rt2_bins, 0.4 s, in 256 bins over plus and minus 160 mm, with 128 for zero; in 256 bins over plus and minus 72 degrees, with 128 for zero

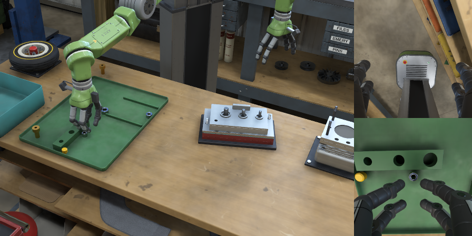R 329 -714 61, 0 0 -100, -52 85 0, 22, tips 18 -19 147, 18 19 147, -18 19 147, -18 -19 147. L 386 46 134, 0 0 -100, 0 -100 0, 126, tips 18 74 147, 18 -74 147, -18 -74 147, -18 74 147. Base. Camera 1491 -1130 984, -67 44 -60, 54 84 2

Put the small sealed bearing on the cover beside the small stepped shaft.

0 128 129 120 128 128 128 210 128 128 128 128 128 128 128 128 128 128 128 128 128 128 128 128 128 128 0 128 128 128 128 128 128 128 128 128 128 128 128 128 128 128
